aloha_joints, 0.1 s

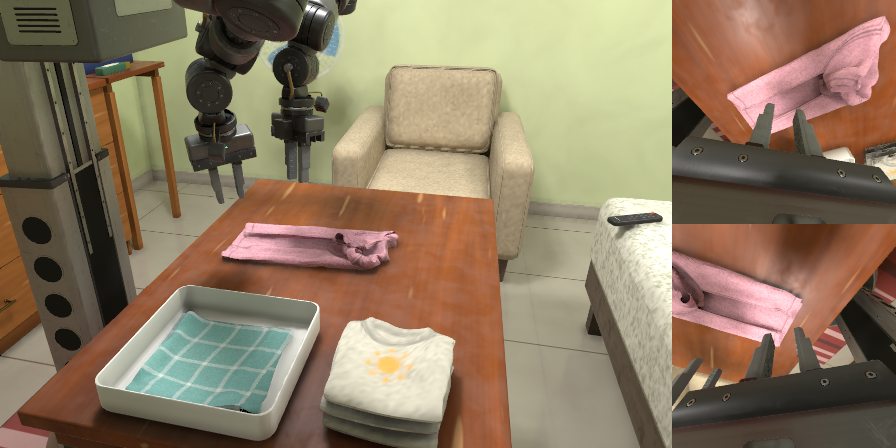R joints 82 13 -122 134 -58 -34 81, 289 -95 141, 1 20 -98, -86 -50 -11, 27. L joints 79 6 -106 107 -70 -17 59, 393 18 140, 0 -12 -99, 77 -63 7, 26. Torso joints 834. Camera 603 -952 510, -12 89 -44, 99 13 0
[1.373, 0.109, -1.853, 1.861, -1.215, -0.292, 1.023, 0.24, 1.433, 0.224, -2.133, 2.342, -1.012, -0.600, 1.420, 0.25, 0.834]

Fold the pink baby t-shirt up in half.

[1.380, 0.123, -1.870, 1.961, -1.215, -0.322, 1.257, 0.25, 1.455, 0.213, -2.140, 2.353, -1.026, -0.582, 1.576, 0.27, 0.833]
